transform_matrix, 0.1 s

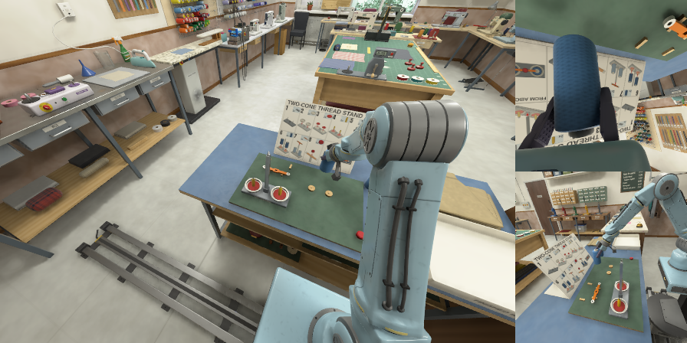R 642 161 152, 49 36 -80, -59 80 0, 53. Base. Head 23 48. Camera 13 216 675, 62 26 -74, 39 -92 0
matrix: -0.639 -0.594 0.488 0.642 -0.474 0.805 0.358 0.161 -0.605 -0.003 -0.796 0.152; gripper: 0.053
base: 0.000 0.000 0.000
head: 0.404 0.833

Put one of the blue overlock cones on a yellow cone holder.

matrix: -0.596 -0.662 0.455 0.598 -0.528 0.750 0.399 0.194 -0.605 -0.002 -0.796 0.165; gripper: 0.048
